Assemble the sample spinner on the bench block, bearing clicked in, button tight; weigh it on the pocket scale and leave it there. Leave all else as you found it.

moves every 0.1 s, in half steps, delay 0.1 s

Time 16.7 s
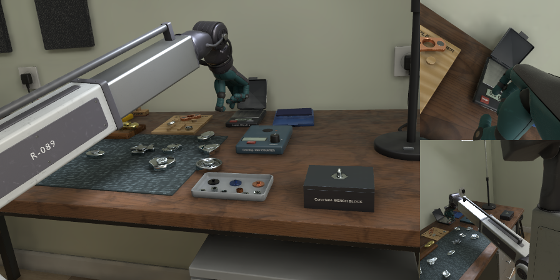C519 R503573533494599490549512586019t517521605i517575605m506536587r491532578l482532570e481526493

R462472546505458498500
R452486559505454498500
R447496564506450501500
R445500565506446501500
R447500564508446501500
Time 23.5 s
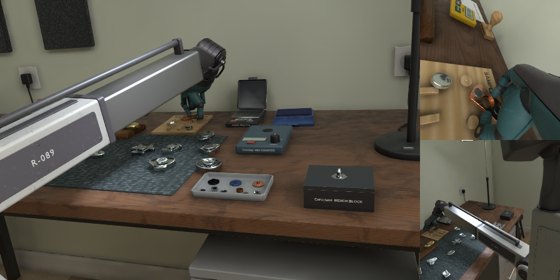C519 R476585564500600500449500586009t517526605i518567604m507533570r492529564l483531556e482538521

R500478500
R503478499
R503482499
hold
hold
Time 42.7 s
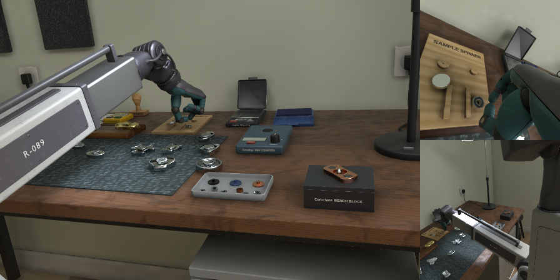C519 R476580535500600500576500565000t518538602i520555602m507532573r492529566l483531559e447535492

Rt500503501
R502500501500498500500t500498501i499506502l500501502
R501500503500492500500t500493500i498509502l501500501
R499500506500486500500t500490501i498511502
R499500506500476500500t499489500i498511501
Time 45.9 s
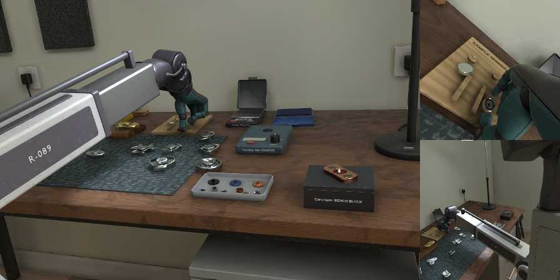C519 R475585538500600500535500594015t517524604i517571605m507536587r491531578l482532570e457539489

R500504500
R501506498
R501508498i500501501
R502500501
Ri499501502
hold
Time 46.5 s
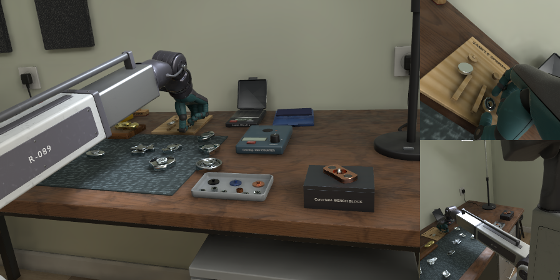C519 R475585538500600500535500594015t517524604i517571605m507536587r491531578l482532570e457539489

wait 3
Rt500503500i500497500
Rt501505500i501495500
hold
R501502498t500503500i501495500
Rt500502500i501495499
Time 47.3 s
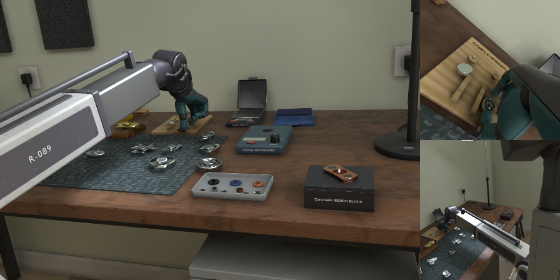C519 R475585539500600500535500594009t518528604i518568605m507536587r491531578l482532570e457539490

Rt500502500i501495499
Rt500502500i500495499
Rt500498500i500499500
Rt500501499i500498499m500500498r500500498l500500499
R502502501t500503498i500497498m500498496r500499496l501499496
Rm500498496
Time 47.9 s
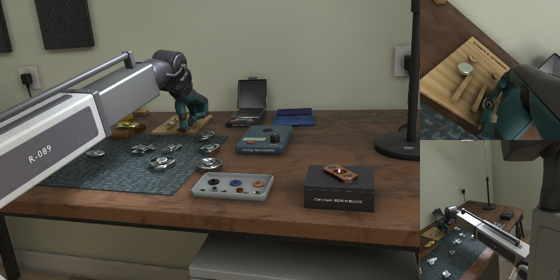C519 R475585538500600500535500594006t517529604i518563605m507536587r491531578l482532570e457539489

R500502500t500504499i501496498m500498496r500499496l502499496
R500504500m500498496r500499496l502500496
Ri501495499m500498496r500499496l501500496
R502502501m500499496r500499496l501500497
Rm500499496r500499496l500500497
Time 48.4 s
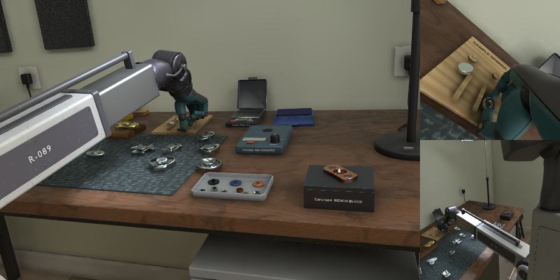C519 R475585538500600500535500594002t517531604i519563604m507533580r492530572l483531563e457539489

Rm500499496r500499496
hold
Rm500500497r500500497l501500499
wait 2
R502500501
R502494501m500501499r500500497
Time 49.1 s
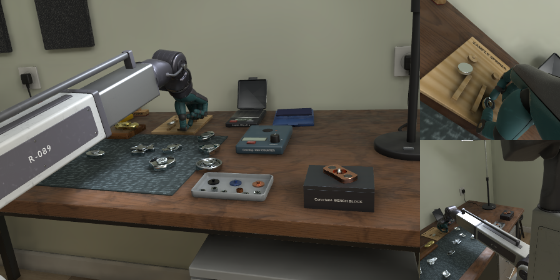C519 R475585538500600500535500594001t518531604i519563605m507532573r492529567l483531559e457539489

R502488501
R500484500t500504498i500495498
R500480500
R502480501
R502488501
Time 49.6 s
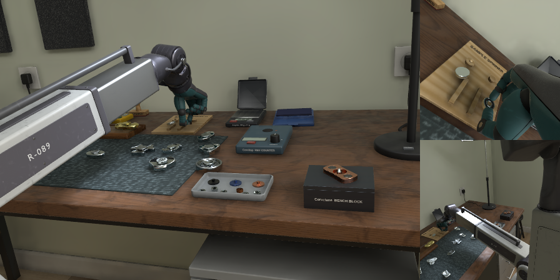C519 R475582538500600500535500594000t518532604i518562605m507533572r492529566l483531558e457536489

hold
hold
R504480495
R507462490
R515446476
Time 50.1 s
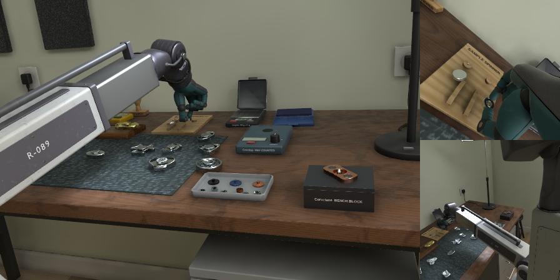C519 R475577538500600500535500594000t518532604i518562605m507533572r492529566l483531558e458534489

R524444460502502501500
R535458441502508501500
R542480431502510501500
R545494424502512501500
R546500422502514501500
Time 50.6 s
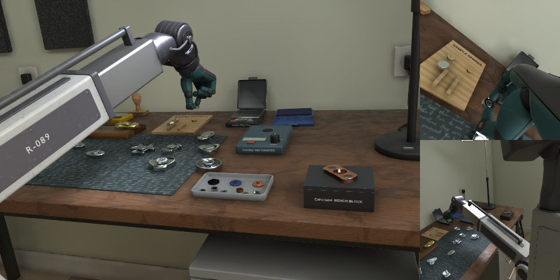C519 R483567524500600502539498592000t518532604i518562605m507533572r492529566l483531558e462525478

R546502422502514501500
R547500425502516501500
R545500424502516501500
R546500422503516499500
R546500422503518499500
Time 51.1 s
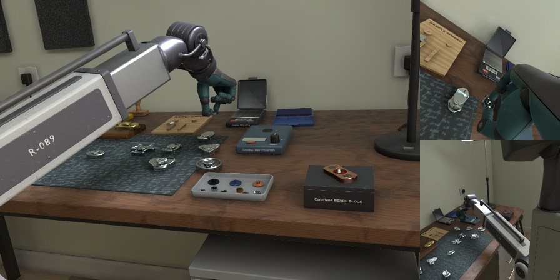C519 R495568503499600505552496585000t518532604i518562605m507533572r492529566l483531558e468526460

R548500423504518500500
R547502425504518500500
R546502422503518499500
R545500424503520499500
R545500424503520499500
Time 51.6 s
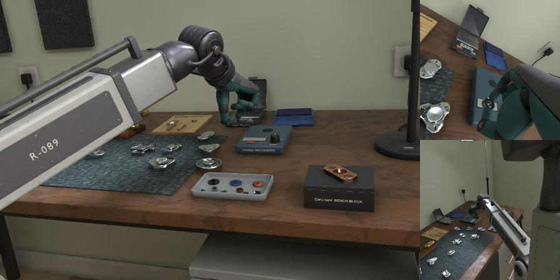C519 R507568483501600509565493575000t518532604i518562605m507533572r492529566l483531558e473528442

R545502424503518499500
R545502424503518499500
R545500424503520499500
R545500424503518499500
R546502422503518499500
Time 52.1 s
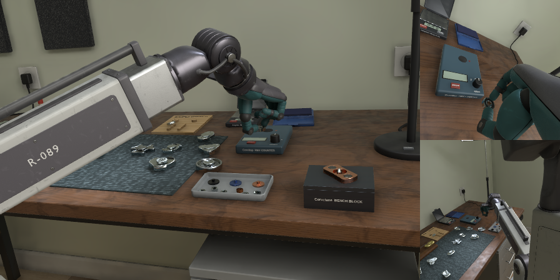C519 R519568462503599513577490563000t518532604i518562605m507533572r492529566l483531558e478529426

R546502422501518498500
R545500424501516498500
R545500424502516496500
R545502424503516497500
R545502424503514499500
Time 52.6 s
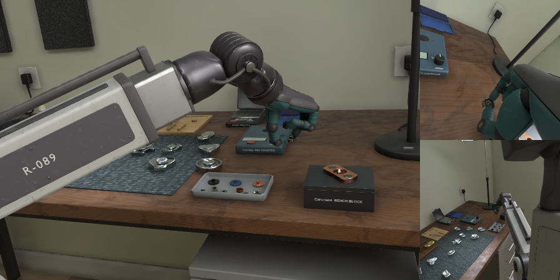C519 R532568442507599515586487550000t518532604i518562605m507533572r492529566l483531558e484530410

R544500426501512498500
R544500426501512498500
R542504431501510498500
R538508440
R526514457498502499500
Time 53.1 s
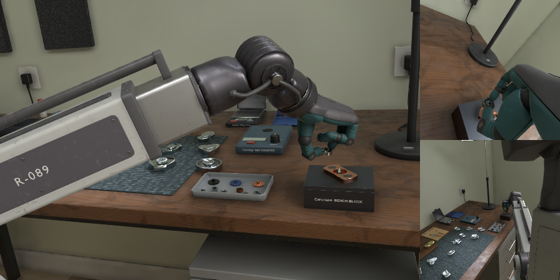C519 R543568422509598517590485541000t518532604i518562605m507533572r492529566l483531558e491531395

R515516476
R507512490
hold
hold
hold
hold
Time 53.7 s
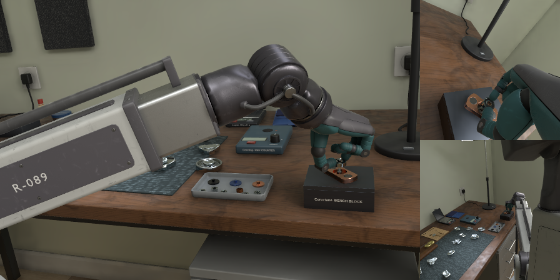C519 R546571417509598516590485541000t518532604i518562605m507533572r492529566l483531558e494533390

hold
R500500504
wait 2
R499500502
hold
R499502502
R501504503500500504500
R501506503499500508500
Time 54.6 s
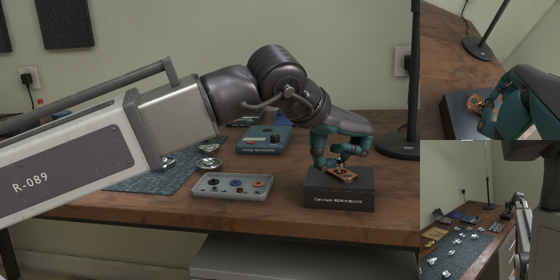C519 R546571417509598516590485541000t518532604i518562605m507533572r492529566l483531558e494533391

R502508501
R502508501
R501508503
R501508503
R499506502
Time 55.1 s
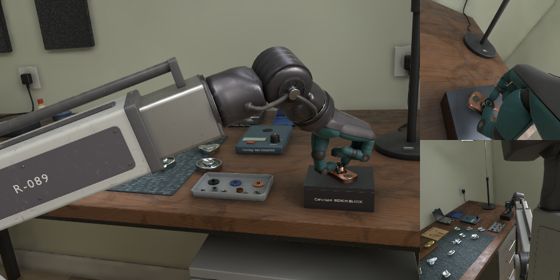C519 R546573417506599515591488541000t518532604i518562605m507533572r492529566l483531558e496533391

R499504502
hold
R501504503
R502504501
R502504501
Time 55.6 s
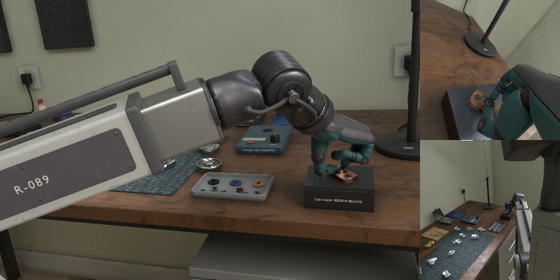C519 R546574417506599515591488541000t518533604i518562605m507533572r492529566l483531558e496534391

R501504503
R499506502
R501500503
hold
hold
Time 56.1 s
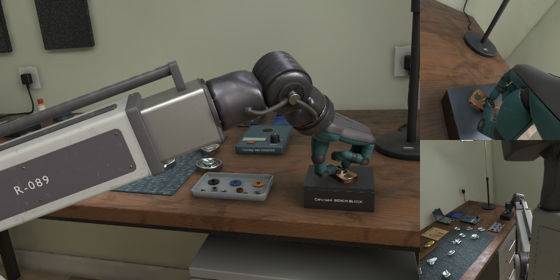C519 R546574417506599515591488541000t518533604i518562605m507533573r492529566l483531558e496535391

hold
hold
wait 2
R502498501
hold
R502500501
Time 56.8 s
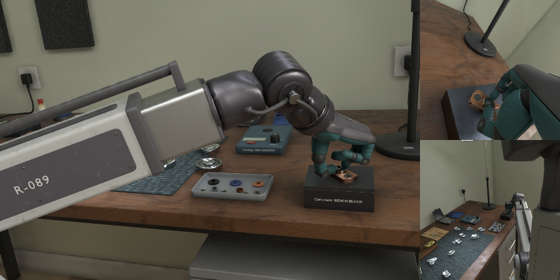C519 R546574417506599515591488541000t518533604i518562605m507533573r492529566l483531558e496535391

hold
hold
Ri501495498
Rt500501499i500498499r500500499
Rt500499500i500501500r500500501l500500501
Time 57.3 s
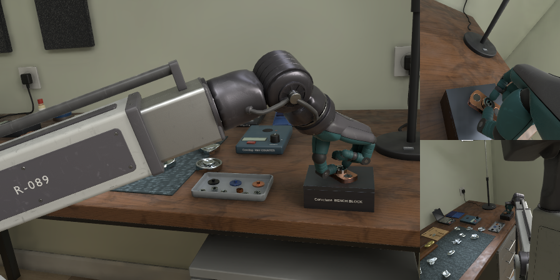C519 R546574417506599515591488541000t518533604i518562605m507533573r492529566l483531558e496535391

Rr499500500l499500500
Rt500498500i500501500r500500499l501500500
Rt500496500i499504500m500501503r500500503l500500502
Rt500493501i499507500m500500507r500501506l500501505
Rt499495500i499505500m500500508r499501506l499500506
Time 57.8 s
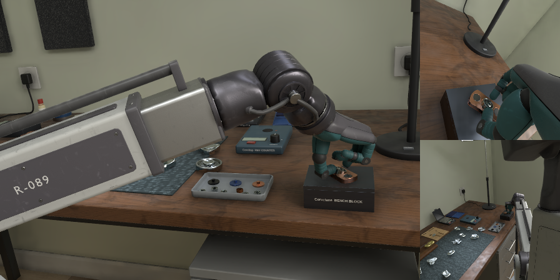C519 R546574417506599515591488541003t518530604i518564605m507533573r492528567l483531559e496535391

Rt500498500m500501504r499502507l499501507
Rm500501503l500501507
R501500503499500502500m500501503r500502504l500501506
R501496503492500503500l500501502
R503492503484500506500m499501503l500501502
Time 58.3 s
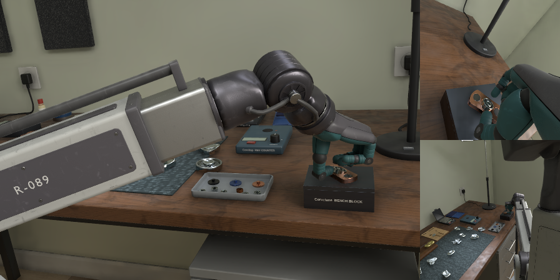C519 R546574417505599515591489541011t518526604i517569605m507534581r491531577l482532569e496534391

R502492505479498508500m499501503
R502492505479498508500m500501503
R501494503487500505500m500501503
Rm500501502
Rm500501501
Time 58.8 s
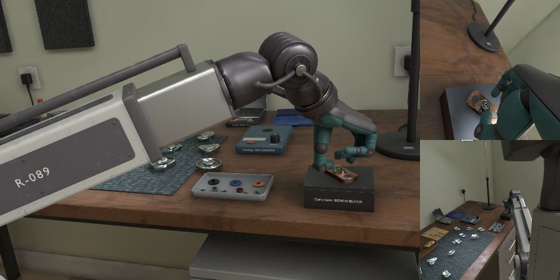C519 R546572417500600501591500542011t518526604i517569606m506535586r491532579l482532570e500529397

hold
Rt500502500i500498500
Rt500505500i501495499
Rt500509500i501492499
Rt500509500i501495499
Ri501495499
Rt500499499
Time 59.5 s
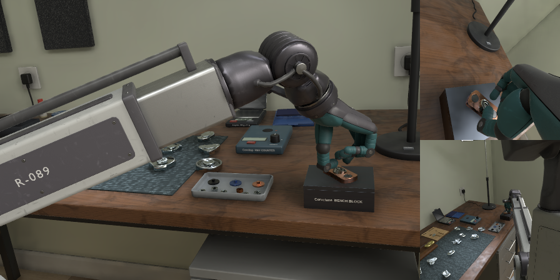C519 R546572417500600500591500542000t518535604i518562605m506536587r491532579l482532570e500529397

Rt501503496i502490495m500499497r500499496l501499498
Rt500497500i500498500m500501500r500500499l500500501
Rt499501501m500501501
Rt499501501r500500501
Rt500502500
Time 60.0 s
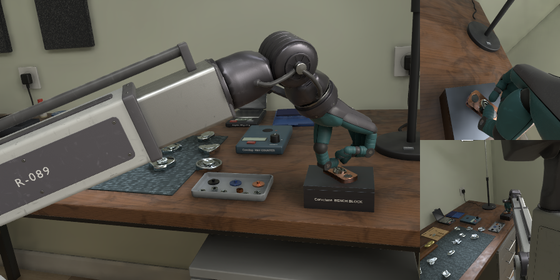C519 R546572417500600500591500542000t518536604i519558604m507537587r491532578l482532570e500529397

R499504502t500501500i500501500
R498506504
R500508504
R501508503
R500508500
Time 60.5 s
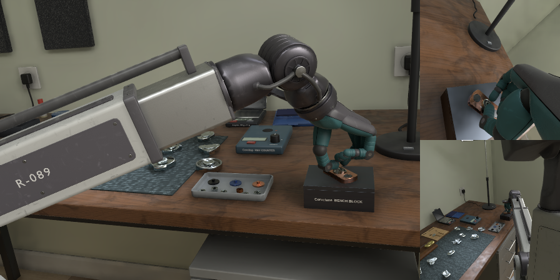C519 R546573417500600500591500542000t518537604i519559604m506537587r492532579l482532571e499530397

R500508500
R501506503
R501506503
hold
R500506500
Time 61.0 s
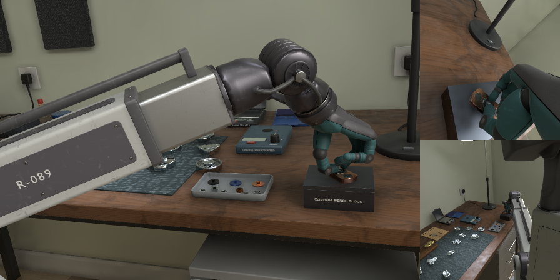C519 R546575417500600500591500542000t517537604i519559603m506537587r492532579l482532571e499531397

R501508503
R501510503
R501512503t500499501
R500512500i499501502
R500514500
R500516500
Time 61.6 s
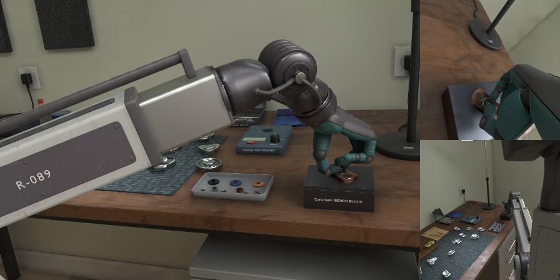C519 R546575417500600501591500542000t517537603i519558603m507537587r492532579l482532571e499532397

R502518501t501499503i499501503
R502520501
R500520500
R500522500i499502504
R502502501500500500500
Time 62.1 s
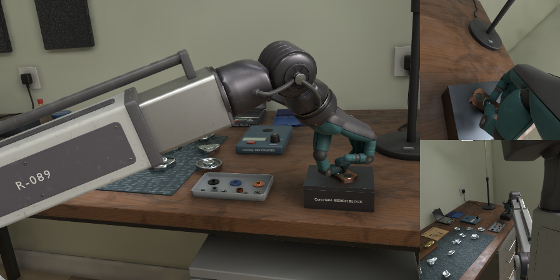C519 R546575418500600501591499542000t517537603i519558602m507537587r492532579l482532571e499532397

hold
Ri499503503
Ri499503502
hold
R500506500497500501500i499504502
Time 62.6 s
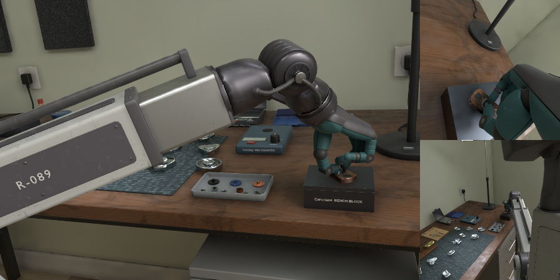C519 R547575418501600501591499542000t518537605i519558605m507537587r492532579l482532571e499532397

hold
R499500502
R499492502t500498501
R499484502t500499500i499502501
R500480500t500500499i500500499
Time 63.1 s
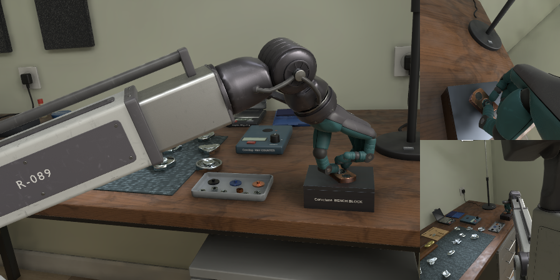C519 R546574417500600500591500542000t518537605i518561606m507537587r492532579l482532571e499531397

R502484501i501498498
hold
hold
hold
R499500502
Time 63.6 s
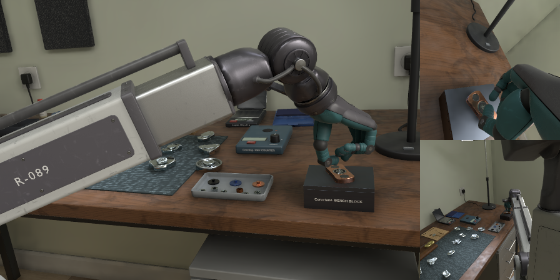C519 R546571417500600500591500542000t518536604i519559604m507537587r492532579l482532571e499528397

Ri499501500
R495494511t499496499i499504500
R488484523t500492500i499507501
R474482543t500490501i499509501
R459488567t499489501i499510501
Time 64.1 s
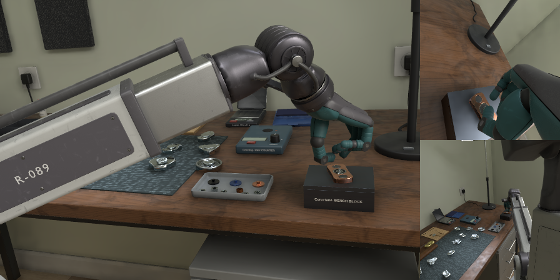C519 R545569419500600500591500542002t518533604i518563605m507537587r492532579l482532571e498527399

R450496583498498499500i499507500
R444500591497498497500
R441502592497498497500
R441500592497498497500
R443500593497496497500
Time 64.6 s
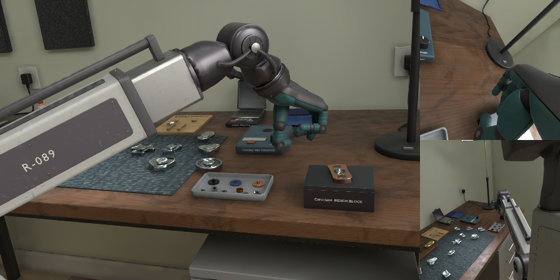C519 R532568440502600498590499543018t517522605i517573605m507537587r492532579l482532571e486526416

R443500593497496497500
R443502593497496497500
R443502593498496495500
R443502593498496495500
R441502592498496495500
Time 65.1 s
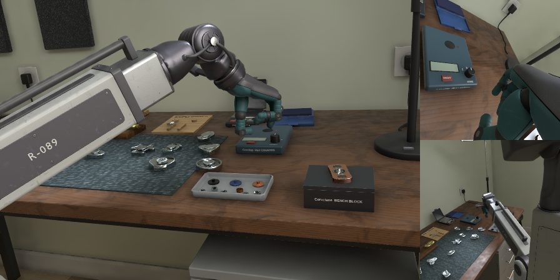C519 R516568464507600495589496545018t517522605i517573605m507537587r492532579l482532571e471527436

R440502594495496496500
R441500592495498496500
R443500593498498495500
R444502591498496495500
R443502593496496494500
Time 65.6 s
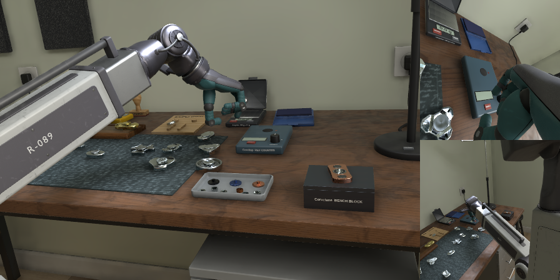C519 R501568488513599492588493548018t517522605i517573605m507537587r492532579l482532571e457528457

R443500593496496494500
R442500590498496495500
R442502590498496495500
R444502591498496495500
R444502591497496497500
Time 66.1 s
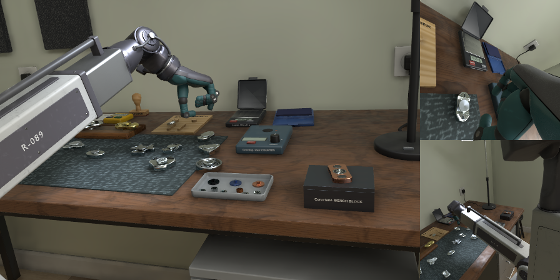C519 R485568512519598489585489551018t517522605i517573605m507537587r492532579l482532571e444528479

R444500591497496497500
R443500593
R444504591500498496500
R445508589498498495500
R452520577
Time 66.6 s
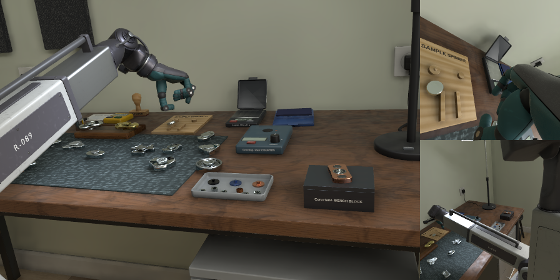C519 R470568537523596488584487553018t517522605i517573605m507537587r492532579l482532571e431529502

R463538558500498500500
R477546536
R489540519
R497526507
hold
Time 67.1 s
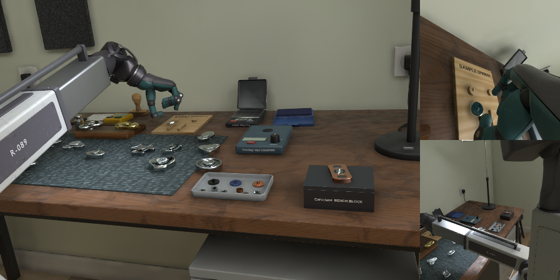C519 R461577550525596487583486554018t517522605i517573605m507537587r492532579l482532571e423536515

R503502499
hold
hold
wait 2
R503500499
R503500497
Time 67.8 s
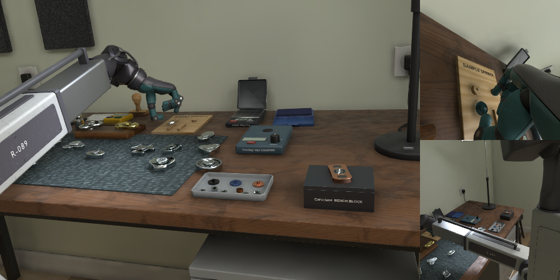C519 R461578551525596487583486554018t517522605i517573605m507537587r492532579l482532571e423537515

hold
hold
hold
R502502501499496497500
R504506500495492496500
R505510498495488498500
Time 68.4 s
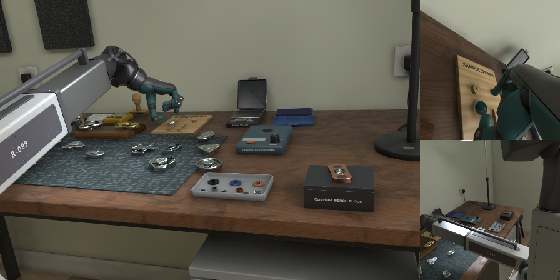C519 R461578550525596487582486555018t517522605i517573605m507537587r492532579l482532571e423538514

R505510498495486498500
R505510498493486497500
R507510499493488497500
R505510498496492498500
R503510499498496499500
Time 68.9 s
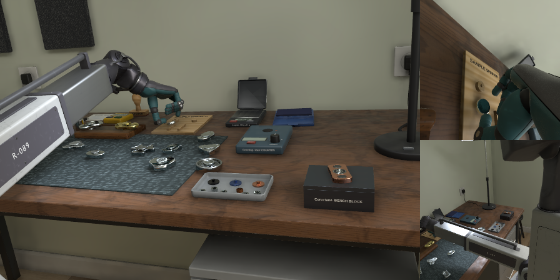C519 R462581550530594484574487566018t517522605i517573605m507537587r492532579l482532571e424540513

R502508501
R502508501
R503508499
R503506499
R503504499
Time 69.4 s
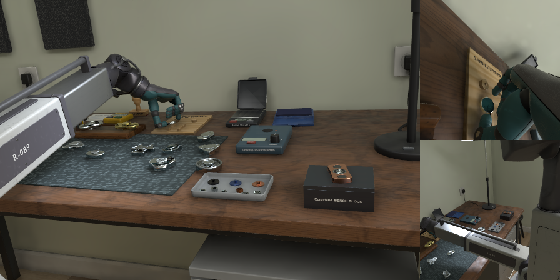C519 R462583550531594484574487566018t517522605i517573605m507537587r492532579l482532571e424542512

R500504500
R500504500
R502504501
R503506499t501500500
R503506499t501500500
R502500501
hold
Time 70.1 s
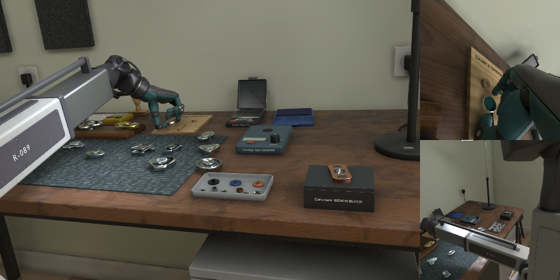C519 R462584550531594484574487566017t516523604i517573605m507537587r492532579l482532571e424543512

Rt501499500
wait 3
Rt500503500i500497500
Rt501505500i501495500
hold
Ri501495500
Rt500502500i500495500
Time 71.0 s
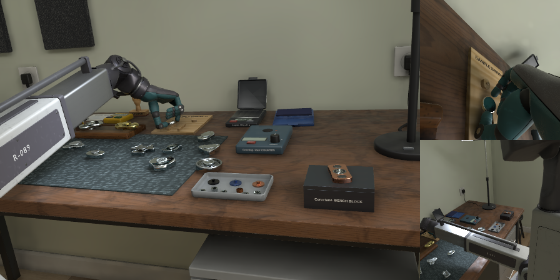C519 R462584550531594484574487566012t517526604i518569605m507537587r492532579l482532571e424543512

Rt500502500i500495500
Rt500503500i500498500
Rt500501499i500498499m500499499r500499499
R503502499t501503498i501495497m500498496r500499496l501500497
Rt500504498i501494497m500498496l502499496
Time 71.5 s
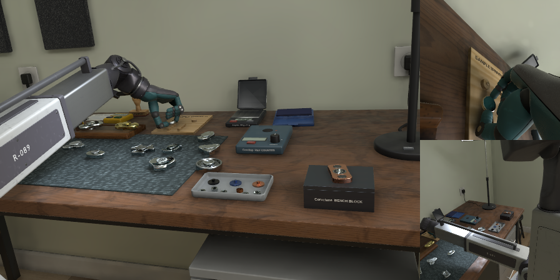C519 R462584550531594484574487566008t517528604i518565606m507537587r492531579l482532571e424543512

Rt500504498m500498496r500499496
R500502500t500505498i501493497m500498496r500499496l502499496
Rm500498496r500499496l501499496
R502502501m500499496r500499496l501499496
Rm500499496r500499496l501499496
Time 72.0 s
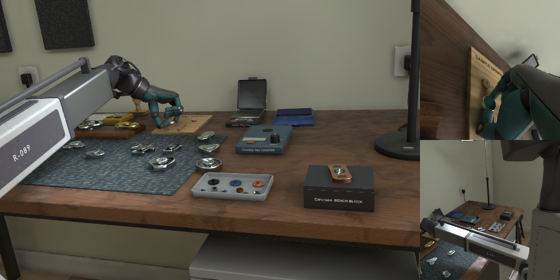C519 R462584550531594484574487566004t517530603i518564605m507533580r492530573l483531564e424543512

Rm500499496r500499496l501500497
Rm500499496r500499496l501500497
Rm500499496r500499496
R502504501
Rm500500497r500500496l500501499
R503502499
